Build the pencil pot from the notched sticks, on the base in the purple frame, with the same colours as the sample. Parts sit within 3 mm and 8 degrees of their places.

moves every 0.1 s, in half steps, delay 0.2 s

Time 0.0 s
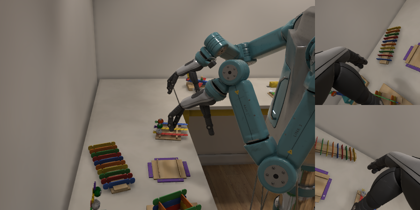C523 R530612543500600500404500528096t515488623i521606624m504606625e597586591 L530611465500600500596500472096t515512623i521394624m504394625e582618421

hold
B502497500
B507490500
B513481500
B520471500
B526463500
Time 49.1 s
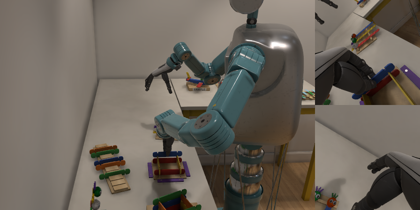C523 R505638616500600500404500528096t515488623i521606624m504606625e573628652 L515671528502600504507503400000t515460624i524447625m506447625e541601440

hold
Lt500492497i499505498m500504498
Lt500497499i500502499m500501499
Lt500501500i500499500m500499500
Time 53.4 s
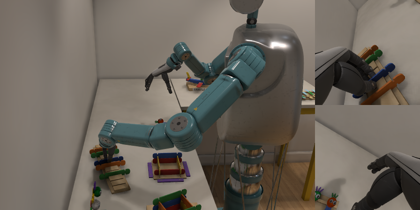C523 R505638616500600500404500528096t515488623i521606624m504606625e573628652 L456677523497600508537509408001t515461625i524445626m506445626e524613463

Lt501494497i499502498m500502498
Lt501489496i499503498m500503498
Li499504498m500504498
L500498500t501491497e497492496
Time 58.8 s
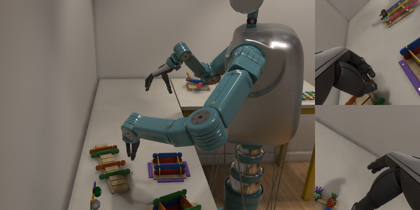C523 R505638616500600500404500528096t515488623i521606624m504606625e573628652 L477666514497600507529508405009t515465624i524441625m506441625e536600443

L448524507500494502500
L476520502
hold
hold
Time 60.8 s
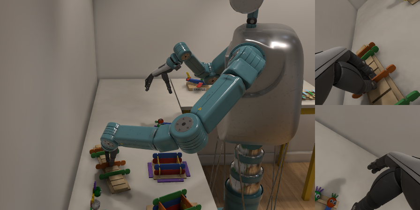C523 R505638616500600500404500528096t515488623i521606624m504606625e573628652 L459675516497600508537509407001t515462625i524447626m507446626e527610457

L561442501500546500500t501488496e505468471
L586462503500566500500i499506498
L598478503500580498500t500490497
L598488503500586498500
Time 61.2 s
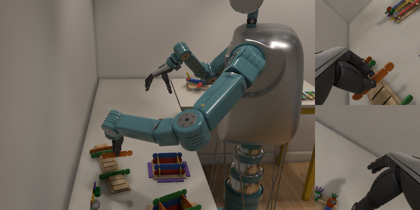C523 R505637616500600500404500528096t515488623i521606624m504606625e573628652 L468664516498600508514508401000t516459624i524445625m506447625e528606452

L594496504500588498500
L592500504500588498500
L592500504500588498500
L594502504500590498500
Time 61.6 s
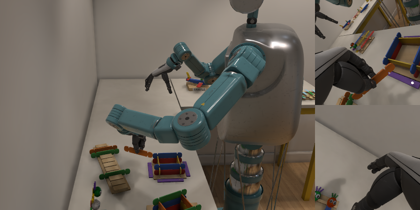C523 R505638616500600500404500528096t515488623i521606624m504606625e573628652 L491662517504600507448508415000t515460625i524446625m506447625e528605452

L598502505500588498500e485506519
L600502505500584498500
L598502505500574498500
L590504505500560500500
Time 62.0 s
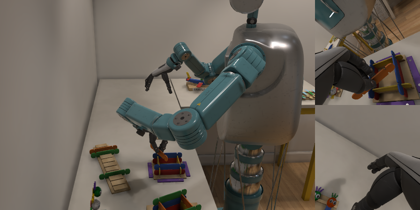C523 R505638616500600500404500528096t515488623i521606624m504606625e573628652 L511662518507600503408508462000t515460625i524446625m506447625e525606455

L565510503500536500500
L537514502500516498500
L514510502500506498500
L504504501
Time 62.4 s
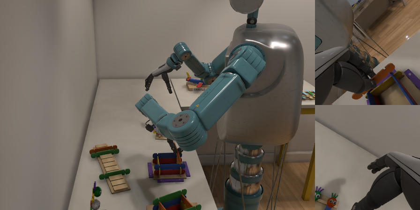C523 R505637616500600500404500528096t515488623i521606624m504606625e573628652 L525664518507600501401507490000t515460625i524446625m506447625e526609457

hold
hold
L500506502496502503500
L500512502495504507500
L500516502
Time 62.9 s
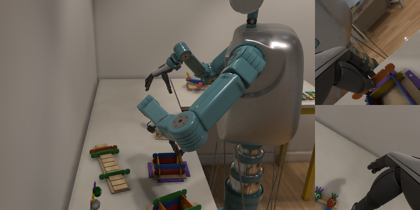C523 R505637615500600500404500528096t515488623i521606624m504606625e573628652 L526665519507600500401507492000t515460625i524446625m506447625e526610458

L502516500498500502500
L502516500
L500514500
L498510500t499489496i498505498m500505498
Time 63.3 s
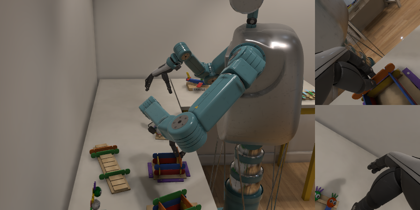C523 R505638615500600500404500528096t515488623i521606624m504606625e573628652 L526668519504600498400504493000t515460625i524446625m506447625e526611458

hold
hold
Lt500492497i499504498m500504498
Lt500497499i500501499m500501499
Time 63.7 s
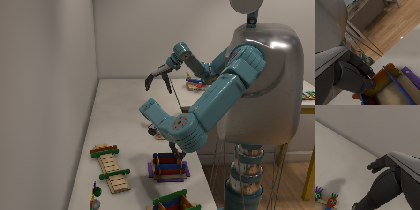C523 R505638616500600500404500528096t515488623i521606624m504606625e573628652 L526669519504600498400504493000t515460624i523446625m506447626e526611459

Lt500501500i500499500m500499500
Lt500501500i500499500
Lt500502500i500498500m500498500
Lt500502500i500498500m500498500
Lt500504500i500496500m500496500
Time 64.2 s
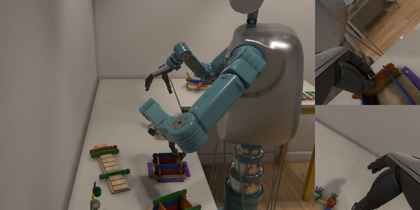C523 R505638616500600500404500528096t515488623i521606624m504606625e573628652 L526669519504600498400504493002t515462625i524445625m507445626e526611459

Li500498500
hold
hold
L500496500
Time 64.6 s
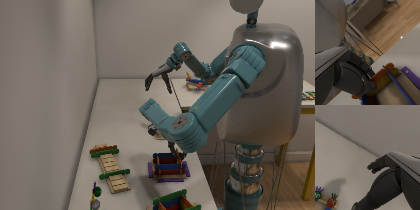C523 R505638616500600500404500528096t515488623i521606624m504606625e573628652 L526669519504600498400504493009t514465625i524441625m507441626e526611459

L500484500t501500500
L494472501500498500500
L464470512500484500500
L431474522500466500500
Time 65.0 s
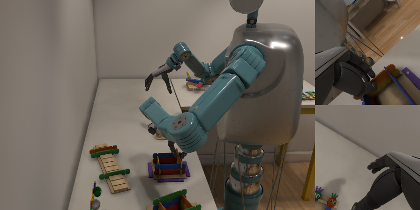C523 R505638616500600500404500528096t515488623i521606624m504606625e573628652 L525666519504600498400504492009t515466625i524441625m507441626e526610458

L406488531500448500500
L396500534502434500500
L392506535502422500500
L390508535502416500500
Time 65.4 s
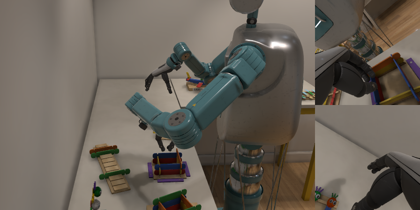C523 R505638616500600500404500528096t515488623i521606624m504606625e573628652 L510663524505600499406505465009t515466625i524441625m507441626e523609461

L390508535502410500500e494500511
L392508535502408502500e495500507
L392508535503408504500
L392508535503410504500
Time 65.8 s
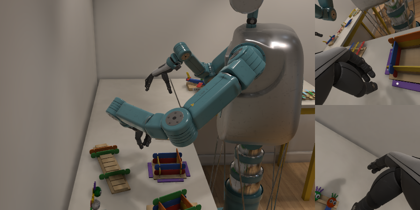C523 R505637616500600500404500528096t515488623i521606624m504606625e573628652 L485664532505600504451506413009t515466625i524441625m507441626e520610465

L390508535503416504500
L393508537503422504500
L397514536503432504500
L406520533503446504500
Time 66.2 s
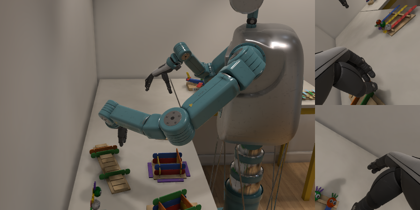C523 R505638616500600500404500528096t515488623i521606624m504606625e573628652 L462666540500600507510507401009t515466625i524442625m507441626e518612471

L435524522501466504500
L464524512498482502500
L487518504
L496506503500498502500
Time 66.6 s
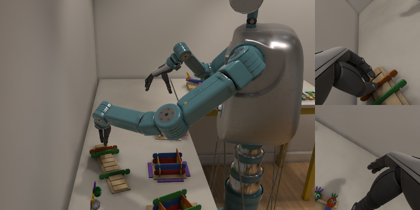C523 R505638616500600500404500528096t515488623i521606624m504606625e573628652 L448670544498600508536508407009t515466625i524442625m507441626e515613479

hold
L500500500
L500504500
L500516500
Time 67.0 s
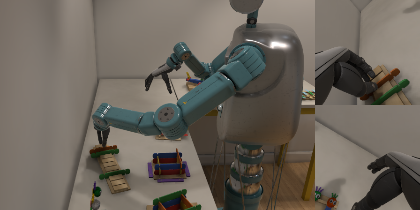C523 R505637616500600500404500528096t515488623i521606624m504606625e573628652 L447671545497600508537509408009t515466625i524442625m507441626e515613481

L500526502
L500528500
L500524500t500497500i500502501m500504500
L500514500t500494500i500504501m500506500
